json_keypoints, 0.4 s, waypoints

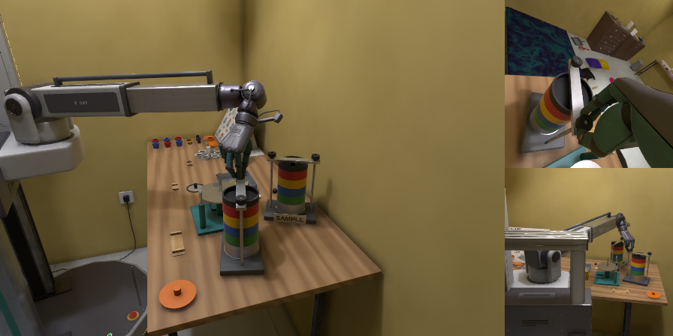R 545 -534 1016, 0 -1 -100, -84 -54 1, 20, tips 14 30 122, 24 64 123, 7 65 122, -8 28 64, -17 31 57. Base. Camera 204 -1240 1376, 43 80 -40, 88 -47 0
{"arm": {"points": [545.6, -532.8, 1135.7, 562.1, -523.3, 1015.6, 528.6, -544.5, 1015.8], "thumb": [13.6, 30.0, 121.5], "index": [24.0, 64.4, 123.1], "middle": [6.5, 64.7, 122.3], "ring": [-7.6, 28.4, 64.1], "little": [-17.0, 31.2, 56.7]}, "base": [0.0, 0.0, 0.000]}

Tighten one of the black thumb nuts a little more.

{"arm": {"points": [545.4, -533.3, 1135.1, 564.0, -523.3, 1015.1, 527.0, -545.0, 1015.2], "thumb": [14.1, 28.0, 121.8], "index": [24.1, 66.6, 123.3], "middle": [6.6, 66.4, 121.7], "little": [-16.1, 30.8, 58.2]}}
